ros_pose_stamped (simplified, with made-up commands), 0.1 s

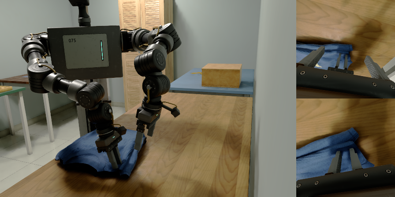R 570 99 38, 14 22 -96, 86 -52 0, 23. L 628 203 153, -14 -21 -97, 85 -53 -1, 110. Base. Camera 1447 84 527, -95 16 -26, 18 98 -4
right_pose: {position: {x: 0.5699, y: 0.0994, z: 0.0384}, orientation: {x: -0.864, y: -0.486, z: -0.116, w: 0.065}}
right_gripper: {position: 0.0232}
left_pose: {position: {x: 0.6283, y: 0.2034, z: 0.1529}, orientation: {x: 0.866, y: 0.483, z: -0.113, w: 0.060}}
left_gripper: {position: 0.1095}
base: {forward: 0.0000, left: 0.0000, turn_left: 0.000}

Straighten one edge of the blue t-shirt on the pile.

right_pose: {position: {x: 0.5696, y: 0.0995, z: 0.0354}, orientation: {x: -0.864, y: -0.486, z: -0.116, w: 0.064}}
right_gripper: {position: 0.0231}
left_pose: {position: {x: 0.6288, y: 0.2036, z: 0.1526}, orientation: {x: 0.867, y: 0.482, z: -0.113, w: 0.059}}
